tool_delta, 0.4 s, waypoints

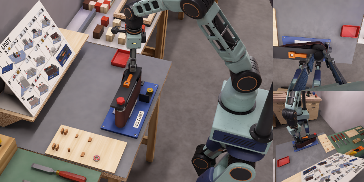R 25 1232 1400, 0 100 0, -3 0 100, 36. Base. Camera 1400, 2 71 71, 100 -3 0

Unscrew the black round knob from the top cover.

R500500501500500388488 B500500500
